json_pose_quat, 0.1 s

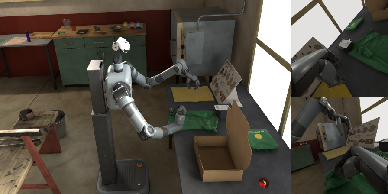R 476 85 52, -36 75 -55, 74 59 33, 0, tips 15 37 124, 24 52 125, 6 52 126, -13 48 121. L 625 225 176, 3 -1 -100, -92 38 -3, 32, tips 17 -22 123, 26 -71 124, 6 -71 125, -15 -71 121. Base. Camera 246 -1768 1210, -1 88 -48, 100 -2 -4
{"right": {"position": [0.476, 0.085, 0.052], "rotation": [0.340, -0.312, -0.824, -0.328], "gripper": 0.000, "thumb": [0.015, 0.037, 0.124], "index": [0.024, 0.052, 0.125], "middle": [0.006, 0.052, 0.126], "ring": [-0.013, 0.048, 0.121]}, "left": {"position": [0.625, 0.225, 0.176], "rotation": [0.009, -0.556, 0.831, -0.012], "gripper": 0.032, "thumb": [0.017, -0.022, 0.123], "index": [0.026, -0.071, 0.124], "middle": [0.006, -0.071, 0.125], "ring": [-0.015, -0.071, 0.121]}, "base": [0.000, 0.000, 0.000]}

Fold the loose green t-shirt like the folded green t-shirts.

{"right": {"position": [0.475, 0.086, 0.052], "rotation": [0.361, -0.258, -0.843, -0.305], "thumb": [0.021, 0.073, 0.107], "index": [0.022, 0.030, 0.115], "middle": [0.006, 0.038, 0.119]}, "left": {"thumb": [0.017, -0.023, 0.123], "index": [0.026, -0.071, 0.125]}}
